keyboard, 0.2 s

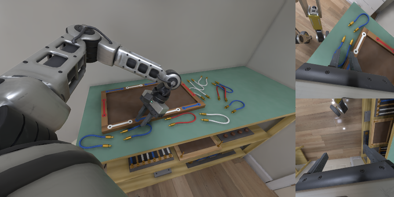R 387 247 -40, 0 100 0, -34 0 94, 110. L -27 379 290, -52 83 -22, -57 -14 81, 28. Base. Head 35 41. Camera 1301, 0 66 75, 100 0 0

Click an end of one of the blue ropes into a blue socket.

L> a8 f3 s11 k5 e6 j2
